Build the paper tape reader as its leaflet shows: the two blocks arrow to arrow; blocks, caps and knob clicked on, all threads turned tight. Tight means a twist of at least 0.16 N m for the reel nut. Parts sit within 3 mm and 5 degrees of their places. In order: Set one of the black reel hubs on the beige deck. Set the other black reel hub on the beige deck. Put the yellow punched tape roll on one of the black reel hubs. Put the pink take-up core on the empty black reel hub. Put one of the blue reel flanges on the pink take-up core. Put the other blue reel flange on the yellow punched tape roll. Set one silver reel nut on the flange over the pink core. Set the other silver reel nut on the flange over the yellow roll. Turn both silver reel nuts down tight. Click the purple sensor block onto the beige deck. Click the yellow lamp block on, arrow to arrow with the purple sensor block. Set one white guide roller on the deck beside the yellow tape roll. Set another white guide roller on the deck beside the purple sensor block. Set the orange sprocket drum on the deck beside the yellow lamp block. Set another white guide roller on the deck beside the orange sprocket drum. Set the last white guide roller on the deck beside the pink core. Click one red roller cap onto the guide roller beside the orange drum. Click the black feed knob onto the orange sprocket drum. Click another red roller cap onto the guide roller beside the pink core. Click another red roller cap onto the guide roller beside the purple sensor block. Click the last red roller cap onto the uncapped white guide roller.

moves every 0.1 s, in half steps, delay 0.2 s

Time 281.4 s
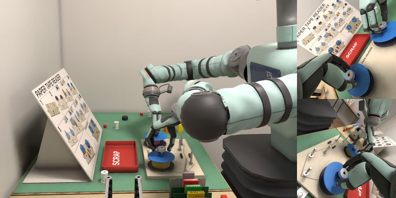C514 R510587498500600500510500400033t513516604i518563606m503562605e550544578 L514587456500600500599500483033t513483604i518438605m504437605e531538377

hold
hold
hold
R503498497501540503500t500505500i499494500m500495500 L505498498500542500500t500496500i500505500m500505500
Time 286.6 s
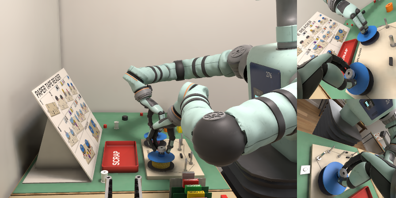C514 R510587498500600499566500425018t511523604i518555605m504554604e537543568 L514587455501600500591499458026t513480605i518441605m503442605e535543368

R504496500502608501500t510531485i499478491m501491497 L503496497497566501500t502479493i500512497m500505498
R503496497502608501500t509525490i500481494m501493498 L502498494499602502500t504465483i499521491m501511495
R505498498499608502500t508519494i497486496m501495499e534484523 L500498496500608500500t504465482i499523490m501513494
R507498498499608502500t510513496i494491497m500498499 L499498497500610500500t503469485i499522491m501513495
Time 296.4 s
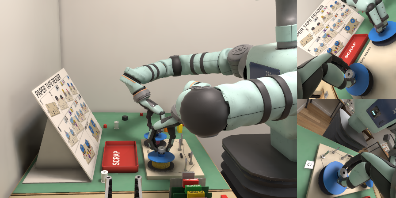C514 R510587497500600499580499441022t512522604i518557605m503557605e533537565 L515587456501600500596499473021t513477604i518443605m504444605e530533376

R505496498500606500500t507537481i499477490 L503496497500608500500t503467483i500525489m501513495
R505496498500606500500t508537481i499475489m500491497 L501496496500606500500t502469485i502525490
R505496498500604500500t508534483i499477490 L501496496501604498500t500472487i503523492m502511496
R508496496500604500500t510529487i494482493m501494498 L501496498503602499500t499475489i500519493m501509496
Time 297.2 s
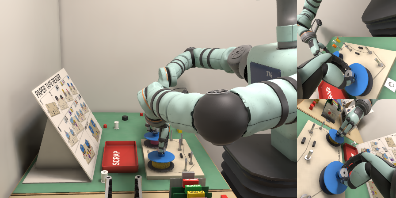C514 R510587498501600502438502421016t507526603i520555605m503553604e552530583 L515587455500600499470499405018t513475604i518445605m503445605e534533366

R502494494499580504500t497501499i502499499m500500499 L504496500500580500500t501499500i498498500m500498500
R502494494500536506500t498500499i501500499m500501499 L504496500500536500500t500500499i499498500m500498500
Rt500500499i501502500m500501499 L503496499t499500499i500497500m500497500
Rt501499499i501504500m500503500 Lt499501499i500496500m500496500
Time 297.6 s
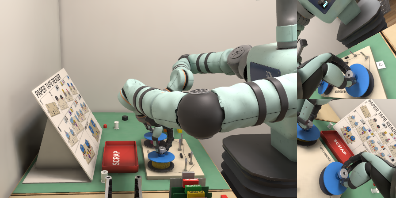C514 R510587498501600500403501475019t505523604i521555605m503554604e546537578 L515587455501600501418501442022t515478605i517444605m503444605e529535381

Rt501498499m500503500 Lt498501499i500498500m500498500
Ri500501500 Li499500500
R503498499501490498500t501498500i500499500m501500500 L503498499499490502500i500501500
R503500499501450498500t502497501i499499500 L503500499499450502500t499499500
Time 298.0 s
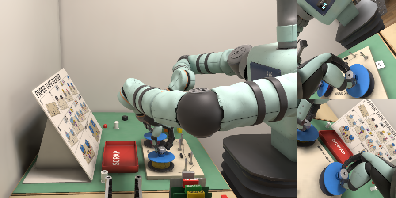C514 R510587498499600500403499476024t505522602i522559605m503557603e546538577 L515587456501600500417501444027t514480604i517440605m503441605e529535382

R504500500501410498500t504498501i498501500m500501501 L501500496500412500500
R504496500500396500500t505499502i497502501 L503498497500398500500t500499500
R503494499497396501500m500502501 L503496497500396500500t500501500
R498494499497396501500 L501498498502396501500t500502501
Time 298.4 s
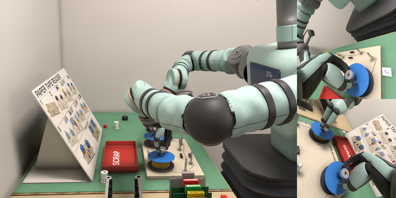C514 R511588498501600502424502435027t508519603i520558605m503558604e551534581 L514587455500600499451499413026t513480603i516441605m503441605e531536374

R496496499497398501500 L501498498501396503500i501499500
R499496497498398499500t501500500 L504496500502400501500
R501494498498400499500t502500500 L504496501502402501500
R503494497498398499500 L502496501502398501500
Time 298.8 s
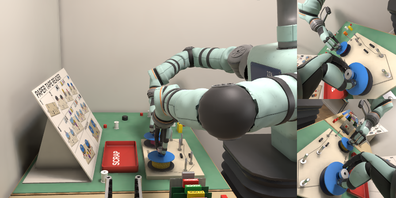C514 R510588498499600501492501400028t511519604i518560606m503559605e550529581 L515587455500600499528499404028t513481604i517441605m503441605e535529363

R503496497500394500500t501501500i499498500 L500496500502392501500t500499500i500501500m500501500
R503498499502392501500t501505500i499495500m500496501 L498496499501390503500t500495500i500504500m500504500
R503498499502392501500t500501500 L500496500499394502500
R503496499502456501500t500501500i500498500m500498501 L503496499499458502500t500498500i500501500m501500500
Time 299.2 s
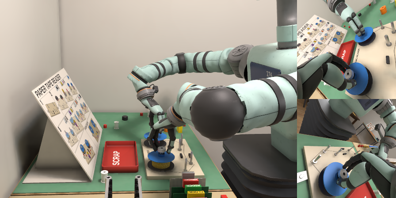C514 R510587498500600499566499425027t512519604i518559606m503559605e539535572 L515587455501600500588499453028t513481604i517440605m503441605e533531368

R503496499502546501500t501513496i500492497m500498498 L503496499497546501500t501487497i500508498m500503499
R504496500502596501500t502525491i499485494m500495497 L503496497497594501500t502474490i499517494m500508497e530506426
R504498500502608501500t503526491i499483494m500494497 L504496495499608502500t504463480i499525489m500513494
R503496497500606500500t505531487i499481492m500493497 L503498497500608500500m501513494
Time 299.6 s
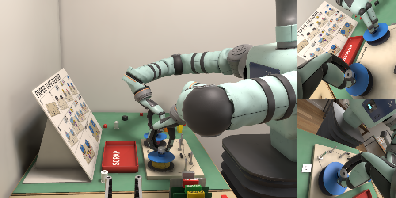C514 R510587498500600499570500429021t512522604i518555605m503556605e535536567 L515587456501600500591499458020t514476604i518443605m503443605e531532374

R503496497500602500500t508536481i499476489m501492496 L501496496501604498500t503467482i499526489m501515494
R503496499500600500500t508534483i499478490m501494497 L499496497500600500500t503471486i496520492m502514495
R504496500499600502500t508530486i499481492m500495498 L496496499502596501500t503476489i496516494m502512496
R506496496500600500500t509523491i495486494m500497499 L494496498503598499500t501482493i498512496m502509497
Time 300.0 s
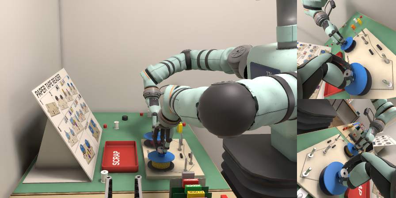C514 R510588498500600501498501400016t509524603i519554605m504553603e547532579 L515587455501600498532498405015t513472603i520447604m502443605e535528363

R507496494500600500500t511515495i491491496m500498499 L498496499503602499500t499488496i498507498m500506498
R504496495499604502500t507510498i497493498m501499500 L500496500503606499500t499493498i498505499m500504499
R501496496499608502500t500503499i502495499m501499500 L499496502501608498500t499498500i501502500m500501500
R500494496499582504500t496501499i506497499 L501494503500580500500t500499500i501500500m501499500
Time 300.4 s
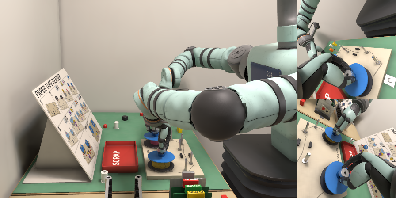C514 R511588498501600502430502429018t510525603i519555605m503556604e552529583 L515587455500600500458500409017t515474604i518446605m503444605e533532368

R501496496499500504500t497500499i504499499m500500499 L501496503500498500500t500500499i501499500m500498500
R505496498500426500500t499500499m500501499 L502496501500426500500t499500499i501498499m500497500
R505496498500398500500t500500499i502503500m500503499 L504496500500400500500t498501499i500498499m500497500
R501496498499396502500t501497500i500504501m500503500 L503496499500396500500t499502500i501497500m500497500
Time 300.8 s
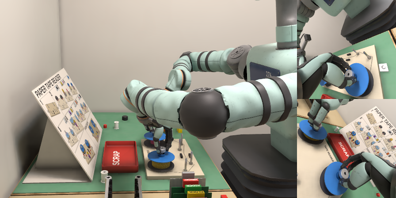C514 R510588498501600501413501450019t507523603i524553604m504556604e548534580 L514587455500600500437500423021t516477604i520444605m503443605e530534377

R498494499499400502500m500503501 L501496498502400501500i500498500m500499500
R498494499497404501500t501497501m500501501 L503496499502406501500
R501496498498406499500t501499500m500498500 L504498500502408501500t499502500i499500500e506488489
R501496498498404499500t502499501i498501500m500498500 L502498501502406501500i498499500e503524499
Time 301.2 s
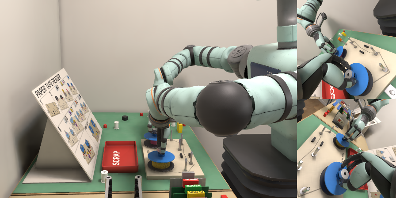C514 R510587498500600501473501404025t508520603i525557605m504560604e551527582 L515587455500600499509499400025t515479604i520442605m503440605e534528365

R503496497498400499500t503500501i496501501m500499501 L500496500502400501500t498502500
R503496497500396500500t503499501i496502500m500501501 L498496499501394503500
R503498499502392501500t503504501i495497500m500497501 L500496500499392502500t499497501i499503501m500505500
R503498499502392501500 L500496500499390502500i499498500
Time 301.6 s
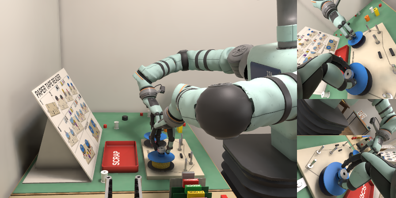C514 R510587498500600499546499411027t510519604i522559605m504559605e543532576 L515587455501600500574499432028t514480604i519440605m503440605e535529365

Rt502501500i498500500m500501500 L500496500499440502500t500496500
R503496499502528501500t502511497i499494499m500498499 L500496500499530502500t500496499i500503499m500501499
R505496498502588501500t503525491i499484495m500493497 L503496497497588501500t501483494i500513497m500504498
R507496498502608501500t505538481i499475490m500487495 L504496495499606502500t503469486i499523493m501509496
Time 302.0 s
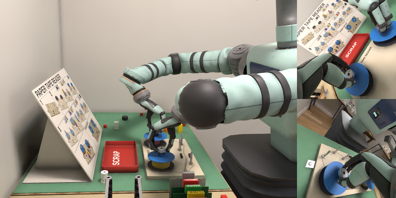C514 R510587498500600499584499446024t512521605i518557605m504557605e532535564 L514587456501600501598499479024t513478605i518439605m503444605e529530378

R504496500500608500500t507540477i499475488m500488495 L503498497500608500500t505461477i499527488m501514493
R505496498500604500500t509540478i500474488m500490496e551468547 L501496498500604500500t504464479i499527488
R503496497500602500500t507534484i503478491m501493498 L501496498500602500500t504463478i499528487m501516493
R505496498499600502500t507529487i501481492m501494498 L501496498502598501500t504465480i499526488m501515494
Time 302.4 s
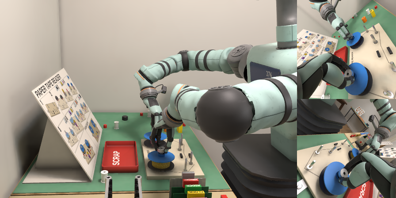C514 R510588498500600501521501402016t510524604i515555605m503552603e544533576 L515587455501600499554499416017t514473603i517444604m503444604e535530364

R507496498499598502500t506522492i498486495m501497499 L500496500502598501500t503469484i499523491m501513495
R508496495500598500500t509514496i494492497m500499499 L502496501500600500500t502475489i498517494m500509497
R506496496500600500500t508509499i498494499m500499500 L502496501501600498500t501483494i498511497m500506499
R504496495497604501500t502504499i501497499m500499500 L502496501501604498500t500493498i500504499m500502499
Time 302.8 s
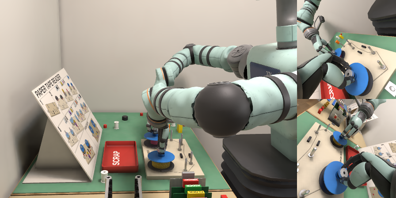C514 R510588498500600502449502414016t508525603i519555605m503553604e551526582 L514587455500600499481499402017t514474604i519445604m504445604e534529365

R504496495497598503500t498501499i502499500m500499500 L504496501500598500500t500499500i501500500m501500500
R504496495499526504500t498500499i502500500m500500499 L504496500499526502500t500500499i501499500m501499500
R506496496499442502500i502501500m500501500 L504496500499442502500t500500499i501498500m500497500
R506496496500404500500t500499500i501502500m500502500 L505498498499406502500t499500499i500497500m500497500e525486434
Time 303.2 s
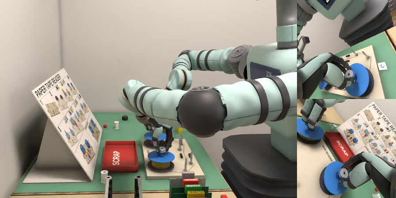C514 R510588498501600500406501465019t507523604i520555605m503554604e547533579 L514587456501600500424501435020t514478604i520445605m504445605e529534379

R505494498500400500500t501496500i501504500m501504500 L503498497499400502500t500500499i500497500m500496500
R501494498499402502500t503495500i498504500m501505500 L503498497499402502500i500498500m500499500
R498496499497404501500t505496501i497502500m501505500 L503496499502406501500i500501500
R498498499497404501500t504498501m500503501 L503496499503406499500t500503501i499501500e508478484
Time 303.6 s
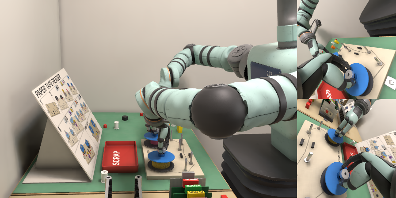C514 R511587498501600502449502414025t507521603i522558605m503558605e551526582 L515587455500600499483499401024t513478603i520441605m504441605e533530368

R501496498497404501500t503500501i498500500m500500501 L504498500503406499500i499500500e505520493
R503496497500402500500 L502498501502404501500
R506496496500398500500 L500496500501398503500
R505496498500394500500t501504500i499497500m500497500 L500494500499392502500t500498500i498502500m500499500
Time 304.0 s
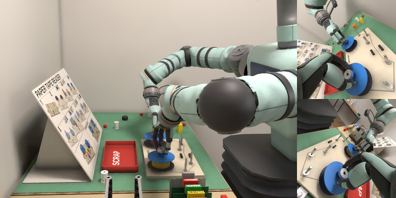C514 R510587498499600500520500402030t512518604i519560605m503561605e546528579 L515588455501600499552499415027t513481604i520442605m504441605e535526363

R504496500502390501500t501505500i499496500m500494500 L500494500499390502500t500496500i498504500
R503496499502412501500i500496500 L500496500499412502500i499499500
R503498499502492501500t500506498i500498499m500498499 L501496498499492502500t500497500i499502500m500501500
R505498498502570501500t501520493i500489496m500496497 L503496497497570501500t501483495i499511497m500507498
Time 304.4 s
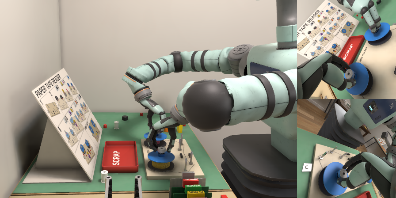C514 R510587498500600499584499445024t513521605i517557605m503557606e534533567 L515587456501600501597499477025t513479604i518442605m504440605e530529374

R505496498502602501500t504533485i499479492m500492495 L505498498499604502500t504468485i499522492m500513496
R505496498502608501500t506538480i499476490m500490495 L503498497500610500500t505461477i499528487m500515494
R505496498500606500500t508539478i499476489m501490496e554470550 L501496496500606500500t505463478
R505496498500602500500t509539479i499475489 L501496498502602501500t504463478i499529486m501515494
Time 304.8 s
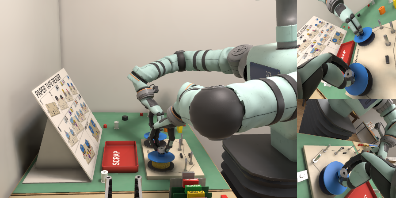C514 R510588498499600500547501412017t510524603i518555604m503553603e539533572 L515587456501600499575499434018t514474603i517444605m503443604e533531368

R505496498500600500500t510535483i500478491m501492498 L499496497502598501500t504465480i498527487m501514495
R505496498500598500500t509530486i501481493m500494498 L498496499500596500500t504468484i498524490m501513496
R508498496500596500500t509523491i500486495m500496499 L500496500500598500500t502474488i499519493m501510497
R507498494499598502500t508515496i500490498m500498500e502534501 L500496500503600499500t501481493i498514496m501506498
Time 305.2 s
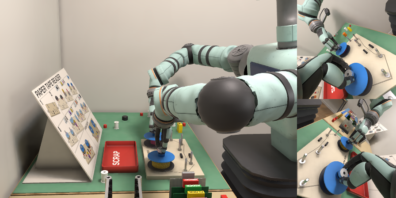C514 R510587498500600502472502404016t509525604i517555604m504553604e549525581 L515587455500600499508499400017t514474603i518445605m503444604e535526363

R506496496499602502500t505508498i499495499m500499500e487554489 L502496501501604498500t500490497i498507498m500503499
R506496496499608502500t500501500i499500500m500499500 L504496501500608500500t500499500i499500500m499500500
R504496495499584504500t499500500i499500500m500500499 L504496501500584500500t500500499i501499500m500499500
R502494494499540504500t500499500i499501500m500501500 L504496500500540500500t499500500i501498500m500498500
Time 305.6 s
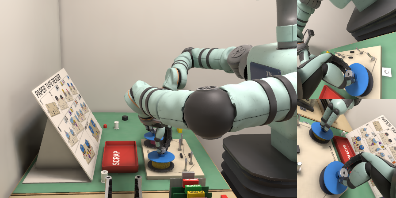C514 R510587498501600501413502450018t510524604i518556605m503554604e550530581 L514587455500600500436500423019t514476604i518445605m503444605e531532373

Rt501499500i500502500m500502500 Lt499500499i501498500m500497500
Rt502498500i500503500m500503500 L503496499t499500500i500497500m500497500
Rt502497500i500503500m501504500 Lt498501499i500498500
Rt501497499i500501500m501504500 Lt498500499i500500499m500500499
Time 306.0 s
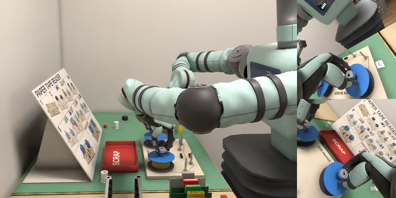C514 R510587498500600500403500476022t508521604i518558605m503556604e545535577 L515587455500600501417501444024t515479604i519443605m503442605e528533382

R503500499500476500500i500499500m500502500 L503498499500476500500i500501500m500501500
R504502500501432498500t502498500i500499500 L503500499500432500500i500501500
R505498498500404500500t502499501m500500501 L503500497500404500500
R503494497499398502500t503500501i500501500 L503498497500398500500
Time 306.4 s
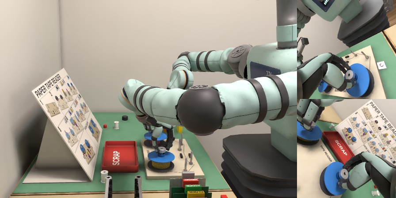C514 R510588498501600501408501462028t509519603i518559605m503559604e546535578 L514587456500600500427500432025t513480603i519442605m503442604e529534380

R501494498497400501500 L501498496499400502500e519460449
R497496501498404499500 L501498498499404502500t500502501i500499500m500499500
R497496501498406499500 L503496499502406501500
R499496497497404501500 L504496500503408499500i499499500e507504488
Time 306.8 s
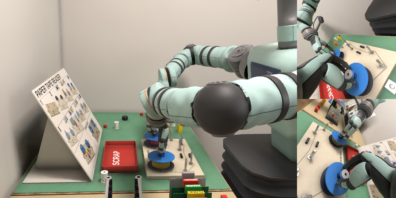C514 R511588498500600501459501409028t512518604i518559605m504559605e551527582 L514588455500600498495498400025t513479603i519442605m503442605e534529366

R501494496497404501500 L504496500502406501500
R503496497500400500500 L501496498501400503500m501499500
R503496497500394500500t500501500i500499500m500499500 L500496500501394503500t500499500m501500500
R503496499500392500500t500505500i500495500m500495500 L500496500501390503500t500495500i500499500m501504500
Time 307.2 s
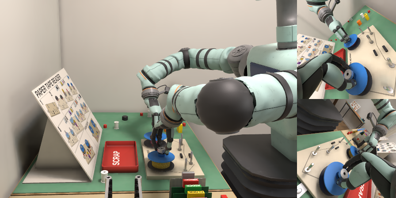C514 R510588498499600500531500405028t513518604i518560605m504559605e545530578 L515587455501600499562499421028t513481604i518441605m503441605e535527364

R503496499502394501500 L500496500499392502500
R503498499502458501500t500501500i500499500m499500500 L500496500499458502500t500498500i499500500m500502500
R503498499502548501500t501513497i500494498m500498499 L503496499499546502500t501488497i499509498m500503499
R505496498502596501500t503527490i499484494m500493497e547488556 L505498498498594499500t502474490i499519494m500507497
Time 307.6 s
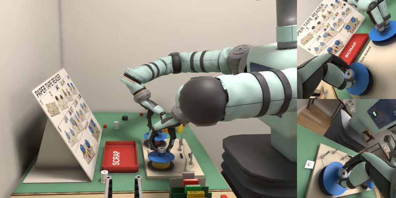C514 R510587497500600498587499451022t513521605i518556605m504555605e532534565 L515587456500600501599500484024t513478604i518440605m504443605e529528378

R505496498502608501500t505538480i499476489m501488494 L503498497498608499500t505462480i500527489m500513495
R504496500500606500500t506536481i499478490m500490495 L501498496500608500500t504462478i500527488m501515494
R505496498500602500500t508536483i499477491m500491497 L501498496502604501500t504462477i501528487m501516493
R505496498500602500500t510530487i496481493m500492498 L500496496502600501500t501464479i504528488
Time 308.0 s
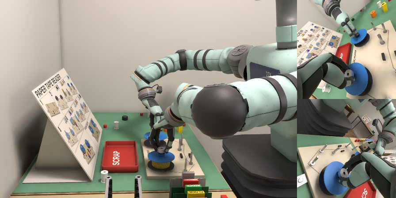C514 R510588498499600500536501407016t509524603i519554604m504552603e541532574 L515587456501600499566498425017t515474603i514443604m503444604e534530367

R505496498500600500500t512524490i496484494m501493498 L499496497502598501500t500466481i502526489m501513494
R505496498500598500500t510519494i500487496m501497499 L500496500500598500500t498472486i501521492m501511495
R506496496500598500500t508512497i500491498m501499500 L500496500501600498500t497477490i501517494m500508497
R507496494499600502500t505508499i499495499m500499500 L503496499503600499500t497485495i499510497m500505498
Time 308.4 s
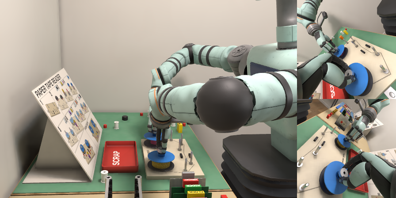C514 R510588498500600502462502408016t510525604i518555605m503552604e550525582 L514587455500600499497499400016t516474604i518444604m504445604e535526364

R507496494499604504500t501503500i500498500m500499500 L503496499502604501500t500495499i500503500m500502500
R505496493499588504500t499501500i500501500m500500499 L502496501500588500500t502499500i500499500m501500500
R504496495499508502500t499500499m500501499 L504496501500508500500t502500500i500498500m500499500
R506498496500430500500t501499499i500502500m500502500 L504498500497430501500t500500499i500498499m500498499
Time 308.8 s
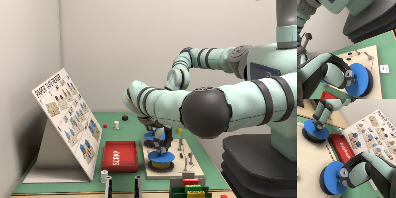C514 R510588498501600501409501459019t510523605i518556606m503553605e548530580 L514587455500600501429500430019t515476604i517444605m504444605e530533375

R506496496500402500500t501499499i500503500m500502500 L505498498497402501500t500500499i500497500m500497500e524480436
R503494497500400500500t501495499i500505499m500504500 L503496497500400500500t500500499i500497500m500497500
R500496500497404501500t502496500i500503499m501504500 L501498496502402501500i500499500m500499500
R497496501497404501500t502498501i500501500m501504501 L501498498502406501500t499503500i500501500
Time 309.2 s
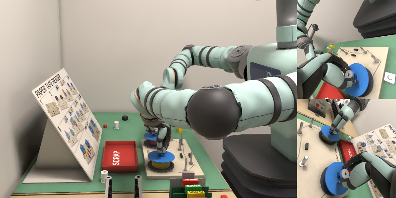C514 R511588498501600502437502422024t510521604i518559606m503557605e551527582 L515587455500600499469499405024t516478604i518441604m504442604e532531370

R498496499499404502500m501502501 L504496501502408501500e507482488
R503496497498404499500 L504496501500406500500e503524497
R504496495498402499500 L501496498500402500500
R503496497500396500500t501500500 L499496497501396503500
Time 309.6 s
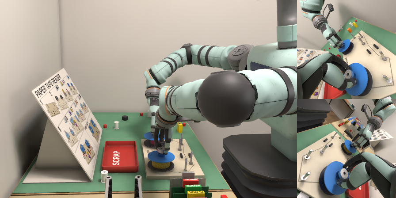C514 R510588498499600501505501400030t512518604i518561605m504561605e548526580 L515587455501600499539499408026t516480604i518441604m504441604e535524364

R505496498502392501500t501505500i500496500m500495500 L498496499501392503500t497498501i500498501m500498501
R503496499502390501500i500495500 L500496500501390503500t497497501
R503498499502426501500t501502500i500498500m500499500 L500496500499426504500
R504498500502512501500t501514496i499492498m500497499 L502496501497512501500t499498500i500502500m500501500
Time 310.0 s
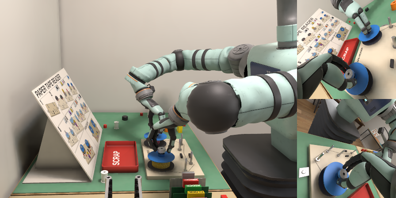C514 R510587498500600499575500434026t512520605i518559605m504558605e536532570 L515587455501600501593499464027t514480604i518440605m504440605e532529371

R505496498502580501500t503527489i499484494m500493497 L504498500498580499500t501485495i500512497m500507498
R505496498502604501500t505535483i499478491m500489495 L504498495499604502500t503470487i499522493m500512496
R505496498500608500500t506536482i499477490e555476557 L502496494500608500500t506459476i499529487m500516494
R505496498500604500500t506536482i498477490m500491496 L501496496500606500500
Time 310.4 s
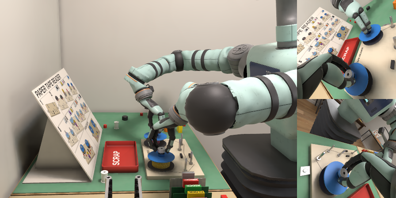C514 R510588498499600500561500421018t512523604i518555605m504554604e536532569 L515588456501600499585499447020t514475604i518443605m504442605e531530372

R503496497500602500500t507532485i497480492m500492497 L499496497502602501500i499528487m501515494
R503496497499598502500t507527489i498483494m500493498 L497496497502596501500t504464479i499527488
R505496498499594502500t507521493i498488496m501496499 L496496499502594501500t502468483i499523490m501512495
R504496495498594499500t505514496i500492498m501499500 L500494500503594499500t500475488i499518493m501509497
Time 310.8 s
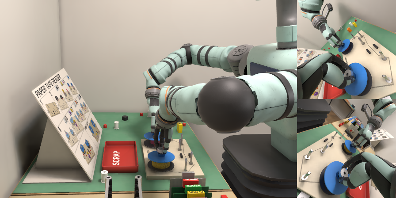C514 R510588498500600502487501401017t510524604i518555605m503553604e547526580 L515588455500600498522499403016t515473603i518444605m503444604e535526363

R504498495498594499500t504509498i499494499m501499500e502536501 L502494501501596498500t499481493i498513496m501507498
R503498497500598500500t502505499i499497499m500499500 L501496503501600498500t499490497i497505499m501504499
R503496497499604502500t500501500i501500500 L501496503501604498500t501500500i500498501m500501500
R501496496499558504500t500500499i500501500m499500500 L501496503500558500500t500500499i501498500m500499499
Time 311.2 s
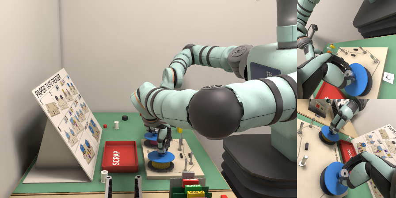C514 R510588498501600501425502434019t511523604i518555605m503555605e551526582 L515587455500600499452499412016t515474604i519446604m503444605e532531369

R503498499501470503500t500499500i500502500m500501500 L501496503500470500500t499500500i500497500m500498500
R504498500503414499500t501500500i500503500 L502496501499414502500t498501500i500497500m500497500e521488439
R504496500502400501500t500498500i500503500m500503500 L503496499499400502500t498501500i500497500m500497500
R503496499499400502500t500497500i500503500m500503499 L503496497500402500500t499501499i500497500
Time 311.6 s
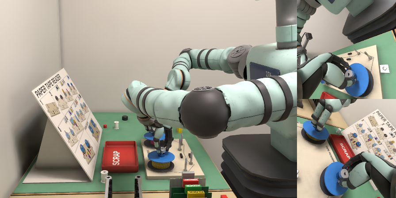C514 R510588498501600501417501445022t511521604i518557605m503556605e548531580 L514587455500600500441500419022t516477604i520444605m503443604e530533376

R500496500498406499500i500501500 L503496499502406501500i500499500m500501500
R497496501498408499500 L502498501502408501500t499503500i499500500m500501500
R499496497498408499500t501499500m500500501 L504498501502412501500t498503501m500500501e505496491
R501496496497408501500m500500501 L503496499502410501500i499500500e503534497
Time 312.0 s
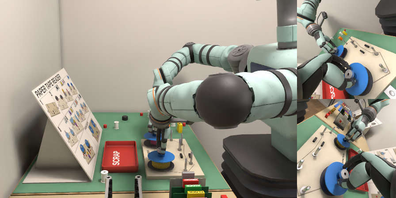C514 R510588498500600501475501403028t511519604i518560605m503559604e550524582 L515587455500600499511499401025t515478603i520441605m503441604e534525365

R503496497500404500500 L501496498502404501500i499499500
R503496497500398500500t501500500 L498496499502396501500
R503496499500394500500t501505500i499495500m501496500 L498496499501392503500t499495500m500505500
R502496501502392501500 L500496500499390502500t500489498i499507499m501504499
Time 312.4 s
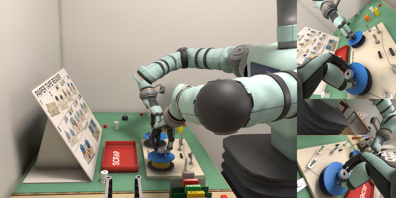C514 R510588498500600500546500411028t512518604i518559605m503559605e542530575 L515587455501600500573499432028t513481604i519440605m503440605e534527365

R503496499502440501500 L502496501499440502500t502473491i499517495m501509497
R503498499502528501500t501504499i500498499m500500499 L502496501497528501500t505462480i499527489m501513494
R505498498502588501500t502520494i500487496m500495498 L503496499497588501500t505462479i499525489m500513494
R505496498502608501500t504534484i499478490m500490495 L503496497499606502500i500525489e531498428
